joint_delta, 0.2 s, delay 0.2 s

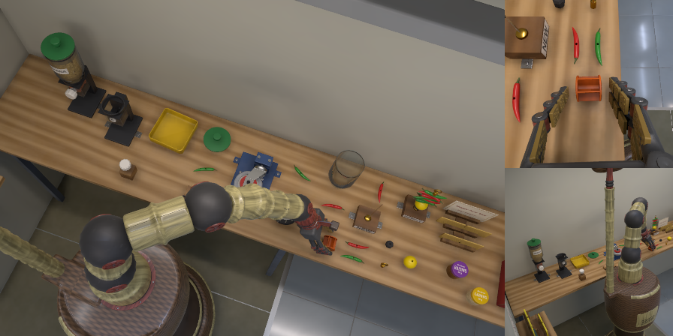R joints 45 10 68 65 -60 21 -89, 439 -525 51, 7 -50 -86, -99 -14 1, 68. Torso joints 269. Base. Camera -45 -354 1604, 37 10 -92, 41 -91 6

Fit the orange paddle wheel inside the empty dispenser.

R500503497500502501498467 B500500500
